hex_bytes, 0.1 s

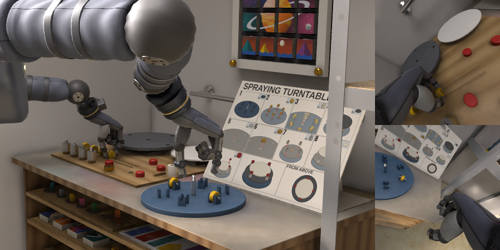R 26 310 1172, 0 100 0, 90 0 44, 36, tips 15 12 124, 15 81 125, 6 44 74, -10 40 66, -21 39 60. L -230 432 1825, 0 100 0, -76 0 -65, 10, tips 15 -29 124, 15 -66 125, 6 -43 72, -10 -41 64, -21 -40 58. Base. Camera 461, 0 18 98, 100 -1 0

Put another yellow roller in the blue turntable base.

8008008008008008009FC8008008008008008008008008008008008008008008008007FF7CF800800800FFF8008008008008008008017FF7E98008007EA80C8007ED800800800
